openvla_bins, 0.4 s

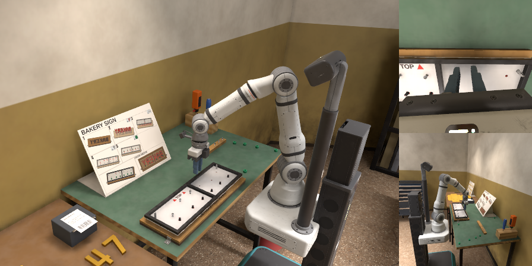R -9 162 1575, -6 89 44, 48 -36 80, 21. Base. Camera 1762, 6 -89 -45

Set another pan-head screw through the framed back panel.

150 98 207 130 110 119 48 128 128 128
